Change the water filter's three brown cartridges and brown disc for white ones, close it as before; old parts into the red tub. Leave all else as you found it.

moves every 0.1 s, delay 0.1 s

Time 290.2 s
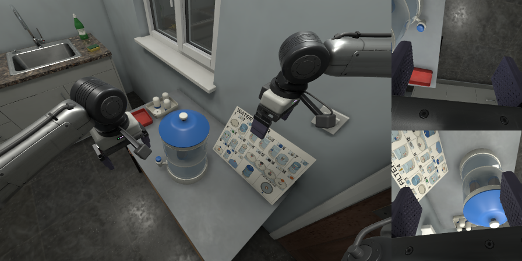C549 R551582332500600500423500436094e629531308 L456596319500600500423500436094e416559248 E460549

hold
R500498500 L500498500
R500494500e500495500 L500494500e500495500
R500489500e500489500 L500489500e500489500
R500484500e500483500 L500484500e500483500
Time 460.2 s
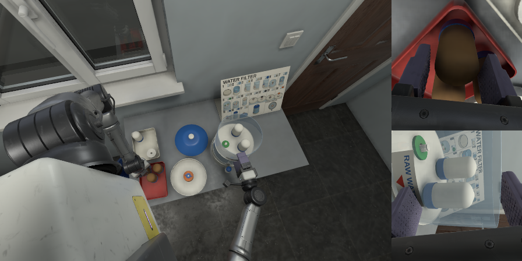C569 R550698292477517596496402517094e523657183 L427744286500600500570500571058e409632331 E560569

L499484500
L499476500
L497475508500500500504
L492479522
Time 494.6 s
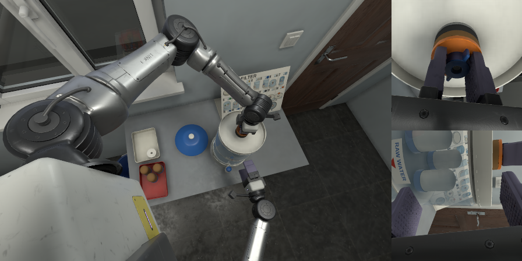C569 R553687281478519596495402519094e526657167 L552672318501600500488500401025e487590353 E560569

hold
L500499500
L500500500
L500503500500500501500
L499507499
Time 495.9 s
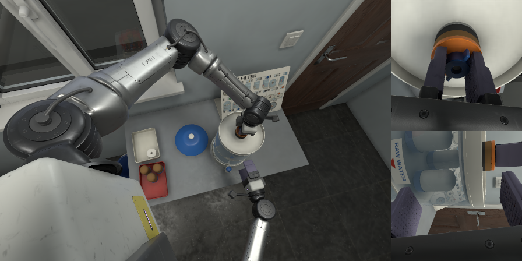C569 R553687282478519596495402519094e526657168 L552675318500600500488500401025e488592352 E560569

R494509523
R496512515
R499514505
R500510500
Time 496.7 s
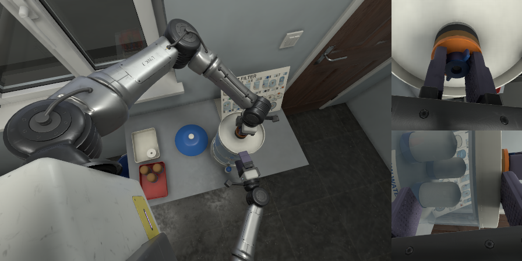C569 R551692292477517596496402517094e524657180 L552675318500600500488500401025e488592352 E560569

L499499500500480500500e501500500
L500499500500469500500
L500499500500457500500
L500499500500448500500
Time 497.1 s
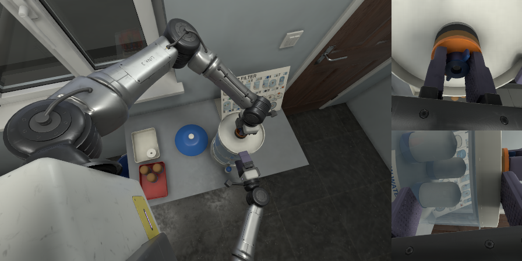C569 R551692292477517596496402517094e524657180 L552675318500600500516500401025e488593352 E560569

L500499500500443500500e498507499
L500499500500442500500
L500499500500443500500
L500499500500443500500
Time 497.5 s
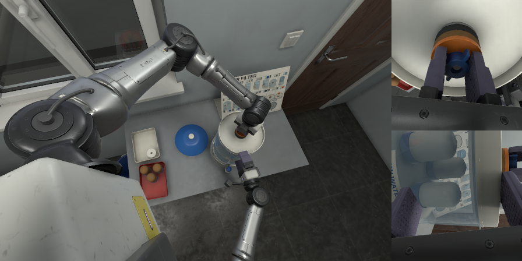C569 R551692292477517596496402517094e524657180 L552675318500600500583500444025e486596352 E560569

L500499500500443500500e496507499
L500499500500442500500
L500499500500442500500
L500499500500443500500
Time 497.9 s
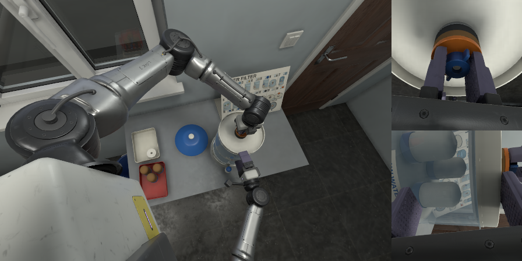C569 R551692292477517596496402517094e524657180 L552675318500600500597500525025e484600352 E560569

L500499500500443500500e496508499
L500499500500443500500
L500499499500442500500
L500499499500442500500e496509497
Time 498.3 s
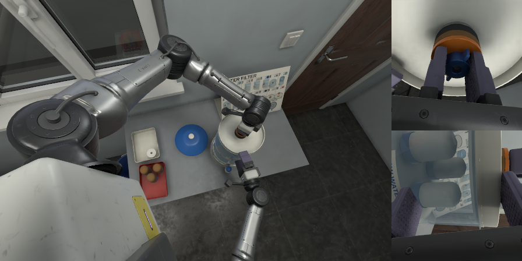C569 R551692292477517596496402517094e524657180 L552675318500600500546500589025e482604351 E560569

L500499500499443500500
L500499500499442500500
L500499499500443500500e496510496
L500499499500443500500
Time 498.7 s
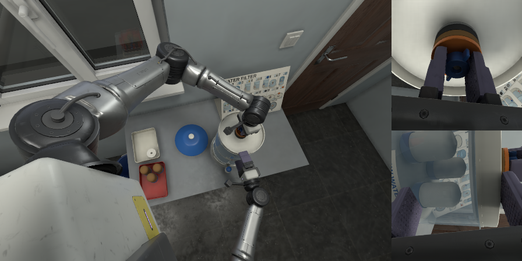C569 R551692292477517596496402517094e524657180 L552675318500600500462500593025e479609350 E560569

L500499500499443500500
L500500500499442500500e496511496
L500499499500443500500
L500499499500443500500
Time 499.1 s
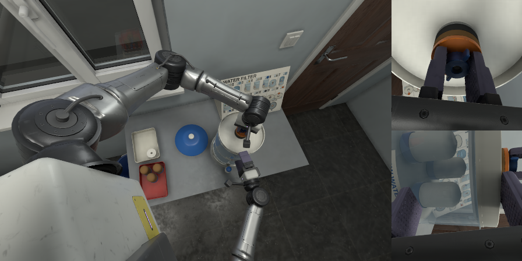C569 R551692292477517596496402517094e524658180 L552675318500600500405500533025e478613348 E560569

L500499499500443500500
L500499500500442500500e496511493
L500499500499442500500
L500499499499445500500
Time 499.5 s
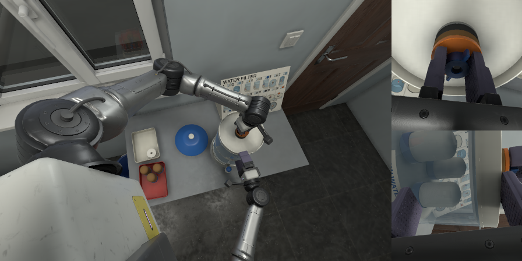C569 R551692292477517596496402517094e524657180 L552675318500600501413500451025e476619345 E560569

L501499499500458500500e493532477
L501499499500471500500e491549458
L500499499499477500500e493552447
L500499500499478500500e499543445
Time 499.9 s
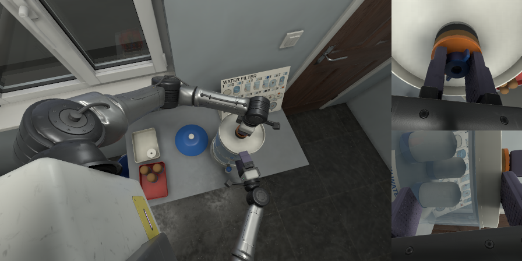C569 R551692292477517596496402517094e524657180 L552675318500600501460501408025e473632334 E560569

L500499500499478500500e504535445
L499500500500485501500e505521461
L500499500500494501500
L500499500
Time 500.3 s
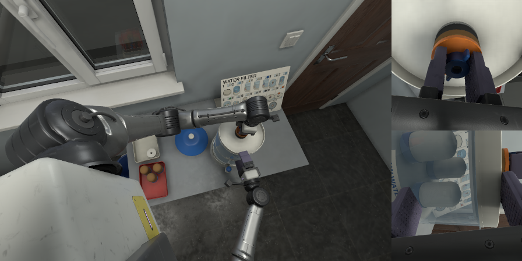C569 R551692292477517596496402517094e524657180 L552675318500600500488500401025e473647314 E560569

hold
L500500500500500500529
hold
hold
hold
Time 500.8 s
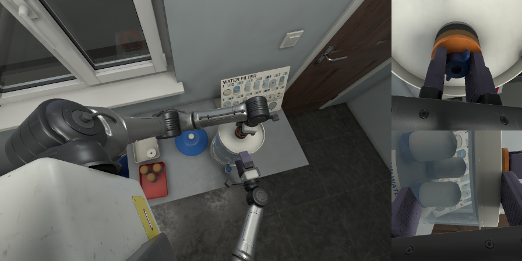C569 R551692292477517596496402517094e524657180 L552675318500600500489500401027e473647313 E560569

hold
hold
hold
hold
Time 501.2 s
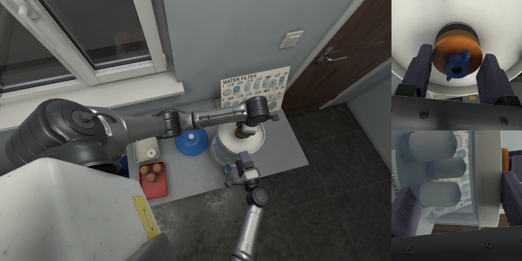C569 R551692292477517596496402517094e524657180 L552675318500600500489500401054e473647313 E560569

hold
L500500500500517500500
L500500500500540500500
L499500500500554500500
L499501499500557500500e497484527
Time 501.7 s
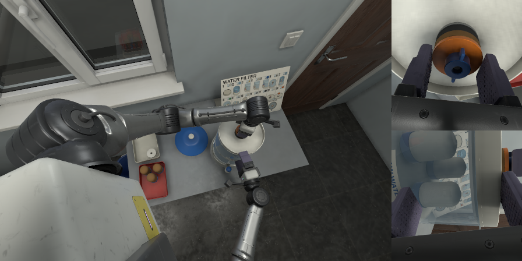C569 R551692292477517596496402517094e524657180 L552675318500600500453500412054e472645317 E560569

L500500500500558500500
L500500500500558500500
L499500499500558500500
L499500500500557500500
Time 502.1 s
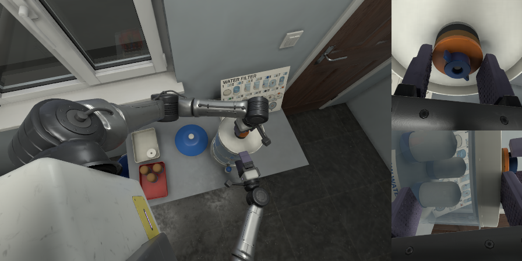C569 R551692292477517596496402517094e524657180 L552675318500600501402500479054e472638327 E560569

L500500500499557501500
L500500500499558501500e503481519
L500500500500558500500
L499500500500557500500
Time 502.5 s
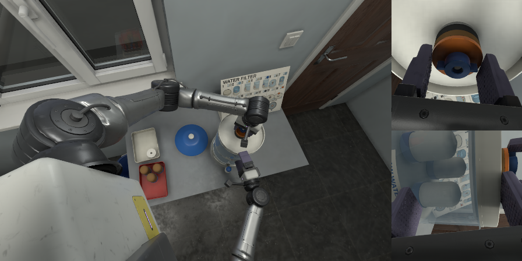C569 R551692292477517596496402517094e524657180 L552675318500600500420500560054e472631335 E560569

L499500499500558500500
L500500500500558500500
L500500500500558500500
L500500499500558500500
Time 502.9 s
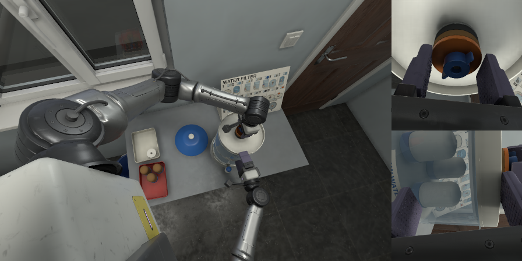C569 R551692292477517596496402517094e524657180 L552675318501600500494500600054e474625341 E560569

L499500500500557501500
L500500500500557501462
L500500500499541500500
L499500499499517500500
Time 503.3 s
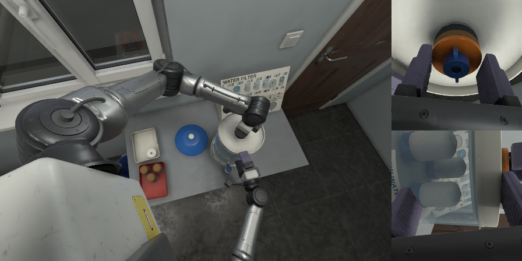C569 R551692292477517596496402517094e524657180 L552675318500600500569500572054e476619345 E560569

L499501500500504500500
hold
L500500500
hold
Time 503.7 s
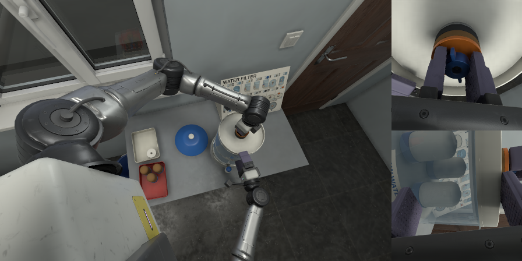C569 R551692292477517596496402517094e524657180 L552675318500600500575500566025e476618345 E560569

hold
L500500500500499500500
L500500500500482500500e500501500
L500500500500459500500
L500500500500446500500
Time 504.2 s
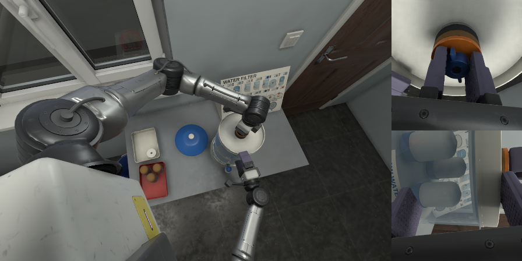C569 R551692292477517596496402517094e524657180 L552675318500600500561500579025e476618345 E560569

L500500500500443500500
L500500500500442500500
L500500500500442500500
L500500500500442500500
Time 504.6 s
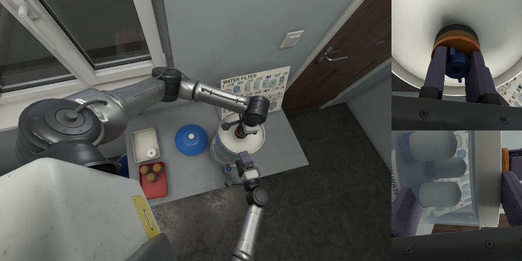C569 R551692292477517596496402517094e524657180 L552675318501600500481500598025e474624342 E560569

L500500500500443500500
L500500500500442500500e498513488
L500500500500442500500
L500500500500442500500
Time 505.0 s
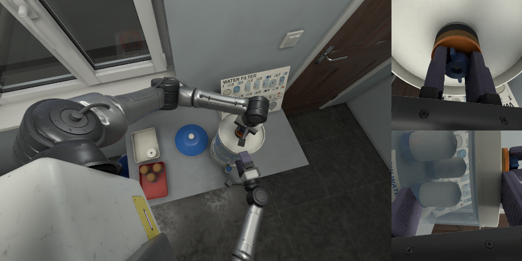C569 R551692292477517596496402517094e524657180 L552675318500600500413500550025e472630336 E560569

L500500500500442500500
L500500500500442500500
L500500500500442500500
L500500500500443500500e501515479
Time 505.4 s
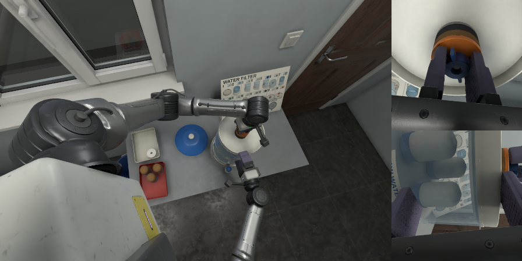C569 R551692292477517596496402517094e524657180 L552675318500600501406500466025e472638328 E560569

L500500500500443500500
L500500500500442500500
L500500499500442500500
L499500499500459500500
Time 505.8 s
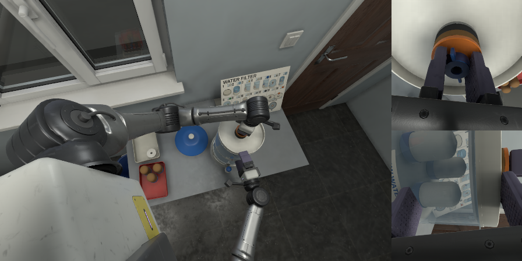C569 R551692292477517596496402517094e524657180 L552675318500600500464500407025e472645318 E560569

L499500499500483500500
hold
hold
hold
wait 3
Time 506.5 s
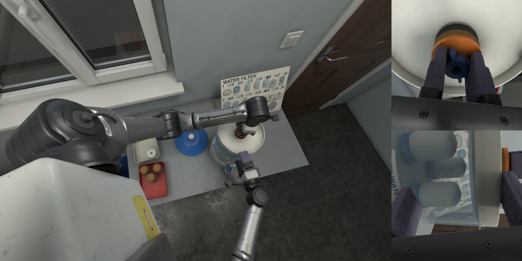C569 R551692292477517596496402517094e524657180 L552675318500600500489500401025e473647312 E560569

L500500499500500500529
hold
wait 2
L499500499
hold
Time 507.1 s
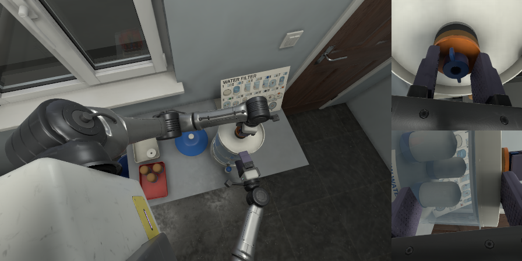C569 R551692292477517596496402517094e524657180 L552675318500600500489500401044e473647312 E560569

hold
hold
L500500500500507500500
L500500500500530500500e497492518
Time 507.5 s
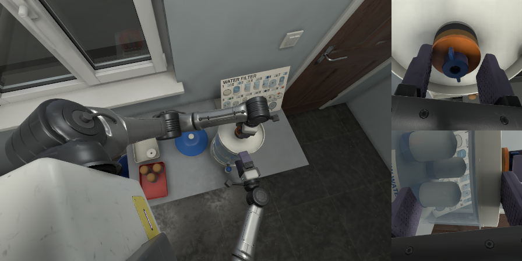C569 R551692292477517596496402517094e524657180 L552674318500600500489500401054e473647312 E560569

L500500500500550500500
L499500501500559500500
L499500500499560500500
L499500500500560500500e499481527
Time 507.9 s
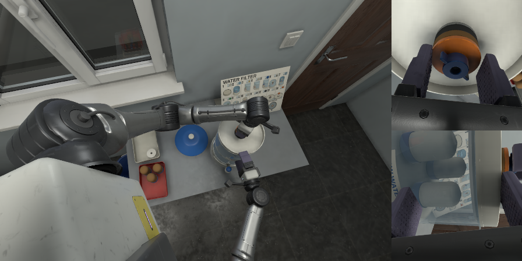C569 R551692292477517596496402517094e524657180 L552674318500600501433501426054e472643321 E560569

L500500500500561500500
L500500500500560500500
L500501500499560500500
L499500500499560500500
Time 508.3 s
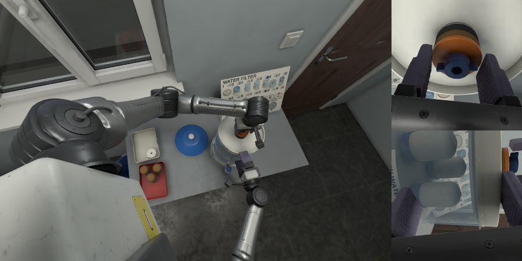C569 R551692292477517596496402517094e524657180 L552674318500600501400500506054e472635331 E560569

L499500500500560500500
L500500499500560500500e504481517
L500500499500560500500
L500500500500560500500
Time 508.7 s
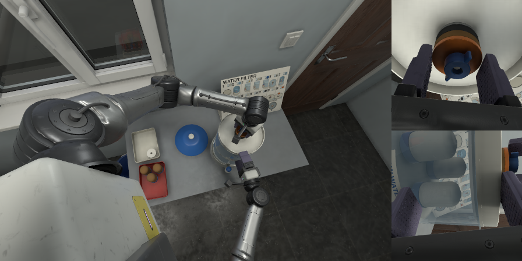C569 R551692292477517596496402517094e524657180 L552675318501600500442500582054e473628339 E560569

L499500499500561500500
L500500500500561500500
L499500500500560500500
L500500499500560500500
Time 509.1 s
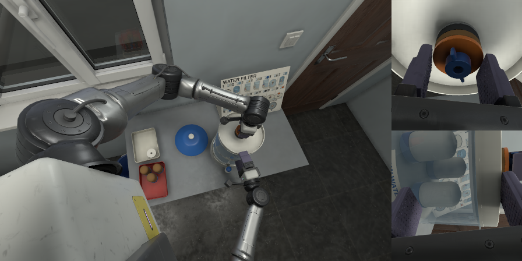C569 R551692292477517596496402517094e524657180 L552674318501600500529500596054e474621344 E560569

L500500499500561500500
L500500500500560500500
L499500500500560500500
L499500500500560500500
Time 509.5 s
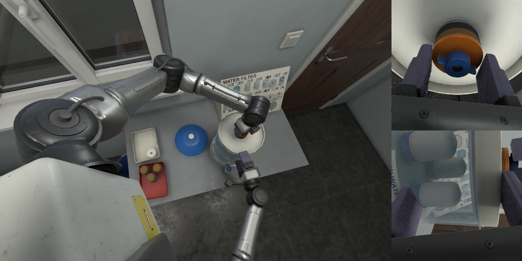C569 R551692292477517596496402517094e524657180 L552674318500600499593500538054e477615347 E560569

L500500500500560500500e507485506
L500500500500561500500
L499500500500560500500
L499501499500560500500
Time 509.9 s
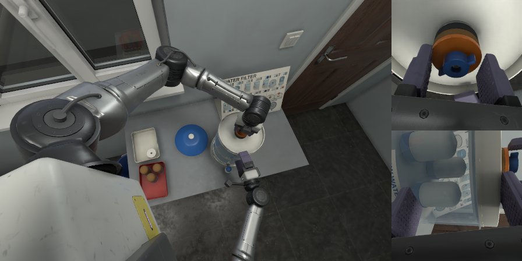C569 R551692292477517596496402517094e524657180 L552674318500600500587500451054e479609349 E560569

L500500500500560500500
L500500500500561500500
L499500500500553500462
L499500499500531500500
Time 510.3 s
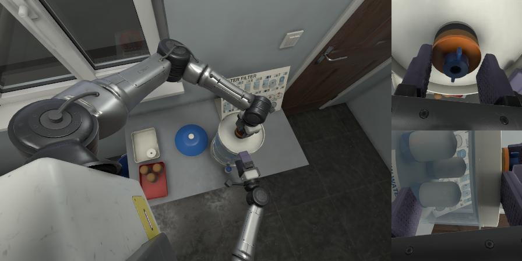C569 R551692292477517596496402517094e524657180 L552675318499600500516500401054e481605351 E560569

hold
hold
L500500500
hold
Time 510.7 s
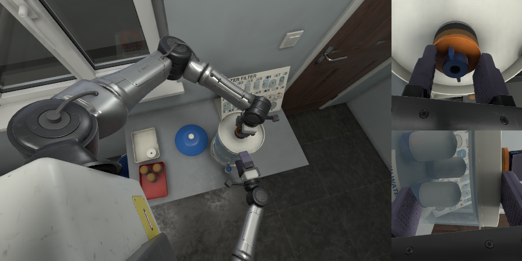C569 R551692292477517596496402517094e524657180 L552674318500600500489500401041e482604351 E560569

hold
hold
L500500499500493500500
L500500499500470500500
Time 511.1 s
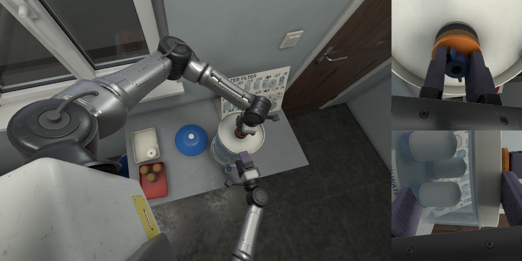C569 R551692292477517596496402517094e524657180 L552674318500600500489500401025e482604351 E560569

L500500499500449500500e497506498
L500500499500441500500
L500500499500440500500
L499500498500439500500
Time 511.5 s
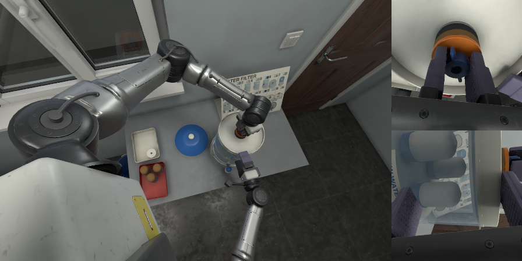C569 R551692292477517596496402517094e524657180 L552675318499600500549500413025e480606350 E560569

L500500498500440500500
L500500498500440500500
L500501499500439500500
L500501499500439500500
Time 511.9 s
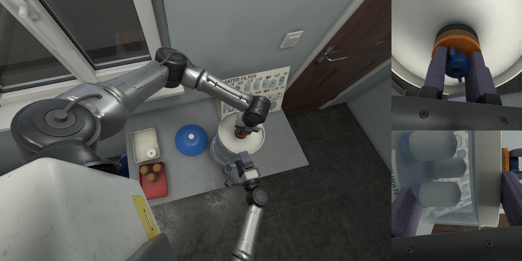C569 R551692292477517596496402517094e524657180 L552674318500600500599500484025e478612348 E560569

L500500499500440500500e496511495
L499500499500439500500
L500500499500440500500
L500500499500440500500
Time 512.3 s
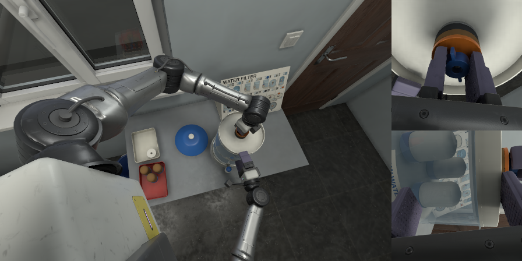C569 R551692292477517596496402517094e524657180 L552674318500600500574500567025e476617346 E560569

L500500499500440500500
L500500499500439500500
L500500499500439500500e497514490
L500500499500440500500
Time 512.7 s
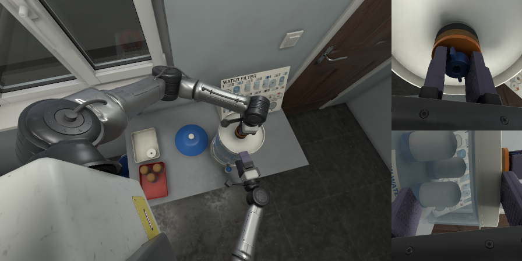C569 R551692292477517596496402517094e524657180 L552674318500600500493500600025e474624342 E560569

L500500499500440500500
L499500499500439500500
L499500499500440500500
L500500499500440500500e498516484
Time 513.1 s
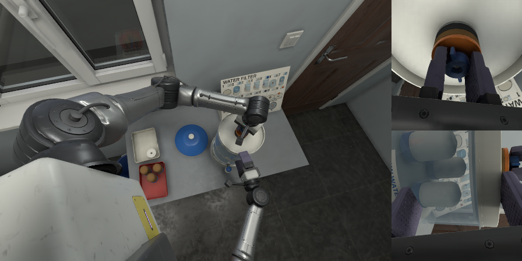C569 R551692292477517596496402517094e524657180 L552674318500600501418500557025e472630336 E560569

L500500499500439500500
L500500499500439500500
L500500499500439500500
L500500499500440500500e501516477
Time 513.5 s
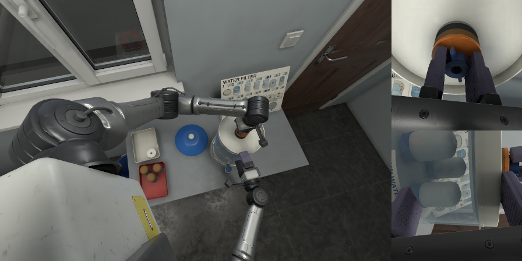C569 R551692292477517596496402517094e524657180 L552674318500600501404500471025e472638328 E560569

L500500499500440500500
L500500499500440500500
L500500499500447500500
L499501499500469500500
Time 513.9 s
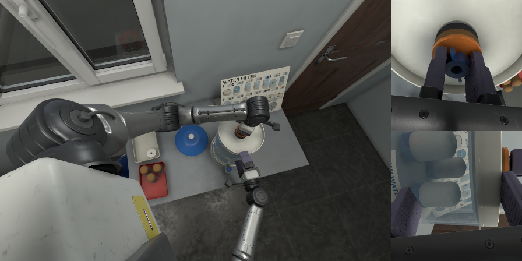C569 R551692292477517596496402517094e524657180 L552674318500600501463500407025e472645317 E560569

L499501499500490500500
hold
hold
L500501499500500500529
hold
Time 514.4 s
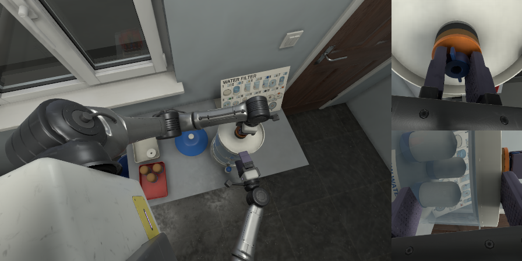C569 R551692292477517596496402517094e524657180 L552674318500600500490500401025e473647313 E560569

hold
hold
hold
hold
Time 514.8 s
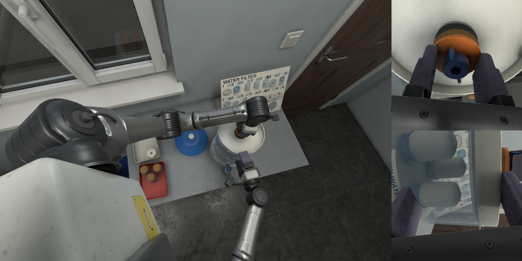C569 R551692292477517596496402517094e524657180 L552674318500600500490500401049e473647312 E560569

hold
hold
L499500500500507500500
L499500500500526500500
L500500500500544500500
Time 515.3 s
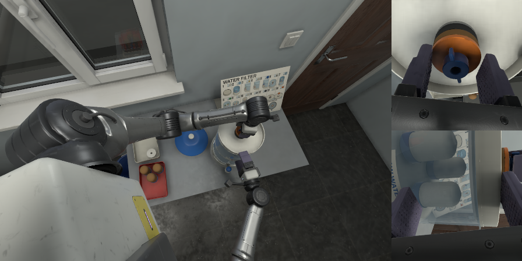C569 R551692292477517596496402517094e524657180 L552674318500600500486500401054e473647313 E560569

L500500500500551500500e497486526
L499500500500552500500
L499500500499552500500
L500500500499552500500
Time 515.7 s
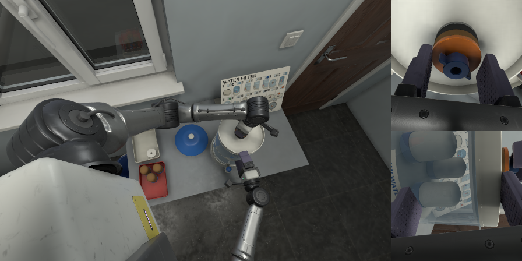C569 R551692292477517596496402517094e524657180 L552674318500600501425501434054e472642323 E560569

L500500500500552500500
L500500500500552500500e501483521
L500500499500552500500
L499500500500552500500
